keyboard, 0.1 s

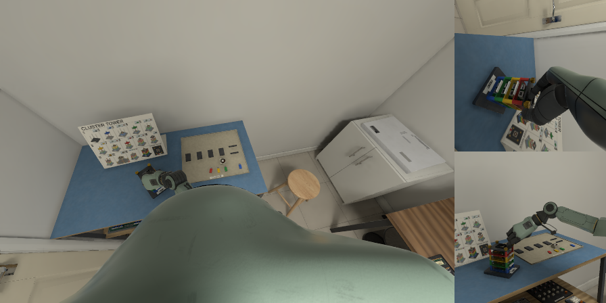R -392 786 328, -30 69 66, -91 0 -41, 15, tips 19 35 149, 20 84 151, 8 52 89, -13 49 79. Base. Camera 941, 0 85 53, 100 0 0

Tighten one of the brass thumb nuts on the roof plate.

> w1 q3 x2 index 1 -1 0
